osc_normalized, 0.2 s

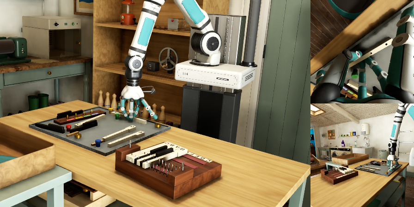R 350 -229 826, 0 0 -100, 99 -16 0, 12, tips 0 -14 147, 111 -36 131, 8 11 147, -8 11 147, -112 -37 129. Base. Camera 1815 628 1358, -86 -43 -26, -46 89 5

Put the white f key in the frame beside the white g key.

[0.001, 0.001, 0.014, 0.000, 0.000, 0.000, 1.00, 0.000, 0.089, -0.059, -0.019, 0.010, 0.016, -0.051, -0.070, -0.055, 0.049, -0.067, -0.055, 0.024, 0.010, 0.020, 0.000, 0.000, 0.000]
